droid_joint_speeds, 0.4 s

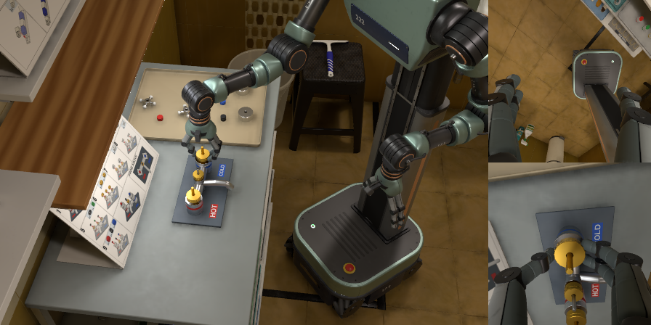R joints 35 -8 62 -7 -96 -134, 593 -170 932, 1 0 -100, -74 67 -1, 33, tips 0 -26 145, 12 24 146, -12 24 146. L joints -32 6 130 7 -98 90, 243 249 896, -1 -2 -100, -7 -100 2, 126, tips 0 75 145, 12 -74 147, -12 -74 147. Torso joints 854. Base. Camera 1101 874 2244, -34 -55 -76, -84 54 -1

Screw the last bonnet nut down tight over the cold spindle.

[0.00, 0.00, 0.01, 0.00, 0.00, 1.88, 0.87, 0.000, 0.013, -0.006, 0.000, -0.013, -0.006, 0.000, -0.012, -0.006, 0.00, 0.00, 0.00, 0.00, 0.00, 0.00, 0.00, 0.000, 0.000, 0.000, 0.000, 0.000, 0.000, 0.000, 0.000, 0.000, 0.000, 0.000, 0.000, 0.000]
